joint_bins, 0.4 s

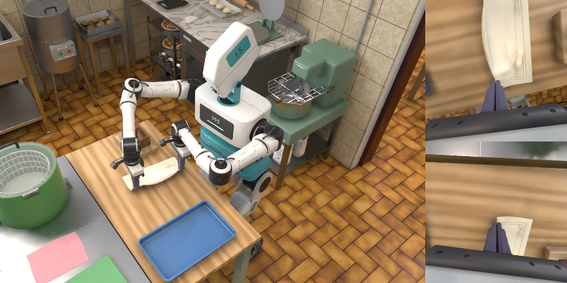R joints 108 25 -114 84 -72 77 68, 517 -134 906, 0 -1 -100, -26 -97 1, 2. L joints 92 0 -89 107 92 -90 91, 295 -74 905, 0 -1 -100, -26 -97 1, 2. Torso joints 325. Base. Camera 1121 856 2266, -54 -48 -69, -69 72 4

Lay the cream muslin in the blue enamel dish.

130 129 129 129 129 129 128 11 130 127 130 127 131 125 128 0 128 128 128 128
